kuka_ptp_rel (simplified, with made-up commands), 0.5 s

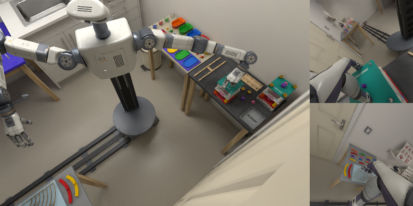R joints 41 123 -41 119 109 -46 8, 391 -487 405, 0 0 -100, 100 0 0, 96, tips 15 -12 123, 21 106 124, 4 106 125, -13 107 122, -28 104 102. L joints 11 68 13 39 92 -104 -119, 333 697 154, 6 0 -100, -33 94 -2, 84, tips 15 4 125, 24 -97 127, 6 -94 125, -10 -43 55, -22 -42 51. Torso joints 791. Base. Camera 891 60 1276, -46 9 -88, 30 95 -6

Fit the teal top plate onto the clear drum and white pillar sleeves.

R: PTP_REL {A1 -0.06, A2 -0.02, A3 0.08, A4 0.01, A5 -0.04, A6 -0.02, A7 0.07}
L: PTP_REL {A1 0.23, A2 -0.05, A3 -0.19, A4 -0.32, A5 -0.12, A6 0.03, A7 -0.25}
L: GRIP(87.7)
L: SET_thumb({thumb_x -0.7, thumb_y 13.4, thumb_z -1.8})
L: SET_index({index_x 0.0, index_y -2.1, index_z 0.3})
L: SET_middle({middle_x 0.0, middle_y -11.4, middle_z 0.0})
